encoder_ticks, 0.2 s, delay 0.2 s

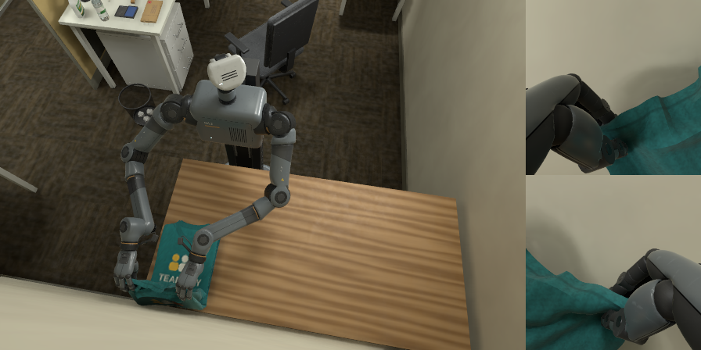R joints 32 46 -34 88 1 -29 61, 763 -248 306, 61 9 -79, 79 3 62, 2, tips 17 39 123, 24 57 126, 6 58 126, -13 50 121. L joints 52 17 -54 71 -18 -48 78, 760 -49 307, 61 -11 -79, -79 7 -62, 4, tips 17 -34 123, 24 -54 126, 6 -54 125, -13 -49 121. Torso joints 717. Base. Camera 786 263 1557, -41 -7 -91, -16 99 0
2410,2574,1661,3045,2054,1716,2739,2,17,39,123,24,57,126,6,58,126,-13,50,121,2638,2239,1438,2861,1844,1503,2932,4,17,-34,123,24,-54,126,6,-54,125,-13,-49,121,717,0,0,2048

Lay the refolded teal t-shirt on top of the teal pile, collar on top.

2362,2594,1661,3097,2057,1698,2742,0,21,70,108,22,35,115,6,46,120,-13,49,121,2604,2257,1417,2920,1854,1466,2929,0,21,-69,107,22,-32,115,6,-42,119,-12,-45,119,716,0,0,2048
